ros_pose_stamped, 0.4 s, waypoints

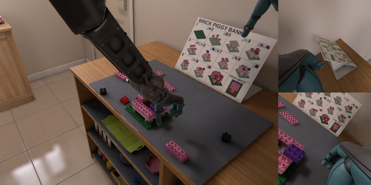R 281 -172 104, 0 1 -100, 0 100 1, 58, tips 15 10 124, 24 83 125, 7 84 125, -10 40 66. L 459 -29 407, 0 0 -100, -100 0 0, 96, tips 15 12 123, 21 -106 124, 4 -106 125, -13 -107 122. Base. Camera 680 -590 614, -66 49 -58, 60 80 -1
right_pose: {position: {x: 0.2809, y: -0.1722, z: 0.1042}, orientation: {x: -0.001, y: 1.000, z: 0.004, w: 0.001}}
right_gripper: {position: 0.0582}
right_thumb: {thumb_x: 0.0148, thumb_y: 0.0101, thumb_z: 0.1245}
right_index: {index_x: 0.0237, index_y: 0.0830, index_z: 0.1255}
right_middle: {middle_x: 0.0065, middle_y: 0.0838, middle_z: 0.1255}
right_ring: {ring_x: -0.0097, ring_y: 0.0404, ring_z: 0.0661}
left_pose: {position: {x: 0.4589, y: -0.0290, z: 0.4067}, orientation: {x: -0.707, y: 0.707, z: 0.000, w: 0.000}}
left_gripper: {position: 0.0960}
left_thumb: {thumb_x: 0.0151, thumb_y: 0.0120, thumb_z: 0.1231}
left_index: {index_x: 0.0211, index_y: -0.1057, index_z: 0.1242}
left_middle: {middle_x: 0.0040, middle_y: -0.1062, middle_z: 0.1253}
left_ring: {ring_x: -0.0125, ring_y: -0.1069, ring_z: 0.1216}
base: {forward: 0.0000, left: 0.0000, turn_left: 0.000}

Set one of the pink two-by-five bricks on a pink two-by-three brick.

right_pose: {position: {x: 0.3324, y: -0.1904, z: 0.0944}, orientation: {x: -0.006, y: 1.000, z: 0.004, w: 0.000}}
right_gripper: {position: 0.0583}
right_thumb: {thumb_x: 0.0149, thumb_y: 0.0097, thumb_z: 0.1245}
right_index: {index_x: 0.0236, index_y: 0.0832, index_z: 0.1255}
right_middle: {middle_x: 0.0065, middle_y: 0.0839, middle_z: 0.1256}
right_ring: {ring_x: -0.0097, ring_y: 0.0404, ring_z: 0.0662}
left_pose: {position: {x: 0.4588, y: -0.0289, z: 0.4063}, orientation: {x: -0.707, y: 0.707, z: 0.000, w: 0.000}}
base: {forward: -0.0001, left: 0.0000, turn_left: 0.000}
